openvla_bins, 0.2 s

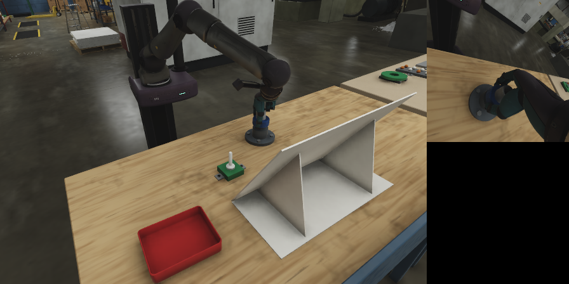R 164 -77 885, 3 83 56, 2 -56 83, 46, tips 25 17 124, 24 77 125, 6 80 125, -10 43 56, -22 42 51. Base. Camera 1374, -4 -83 -56

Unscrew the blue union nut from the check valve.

127 128 128 128 128 128 82 132 122 130 129 130 129 128 131 130 128 128 128 128 128 128 128 128 128
